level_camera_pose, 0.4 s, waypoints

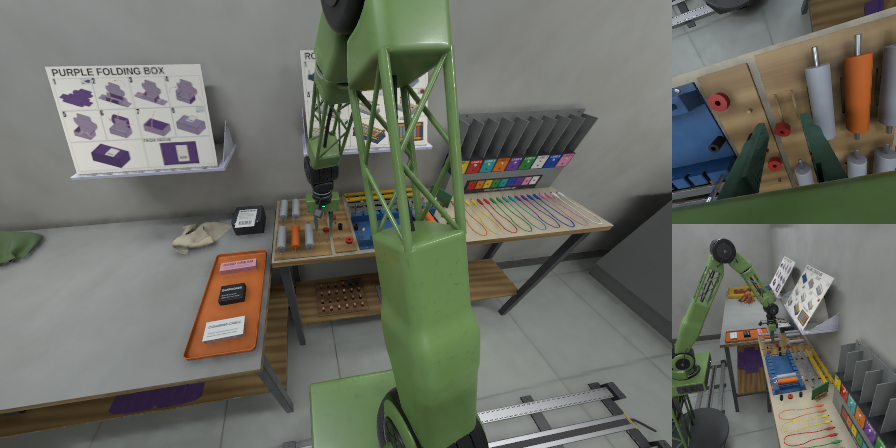R -46 567 625, 0 100 0, -99 0 -13, 42. Base. Camera 627, 0 66 75, 100 0 0
R488642406500600500401500487042 B500500500

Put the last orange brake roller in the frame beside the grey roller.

R488642406501600500401501487042 B501590499
